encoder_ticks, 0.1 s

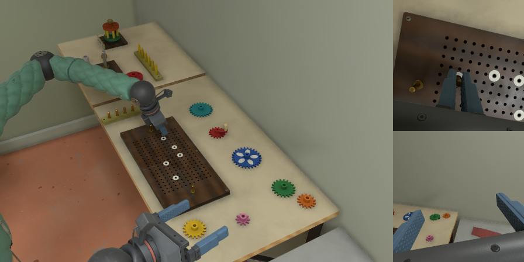R joints 45 60 0 134 -120 65 16, 651 -359 425, 93 37 -7, 37 -89 25, 110. L joints 81 64 -75 119 -108 89 63, 733 346 55, 33 6 -94, 17 -99 -1, 9. Torso joints 535. Base. Camera 475 -867 1121, 23 72 -65, 95 -30 1
2557,2736,2046,3570,688,2785,2232,110,2969,2777,1189,3400,815,3057,2763,9,535,0,0,2048

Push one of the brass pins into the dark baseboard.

2558,2736,2046,3570,688,2785,2232,110,2963,2775,1186,3400,808,3052,2766,0,535,0,0,2048
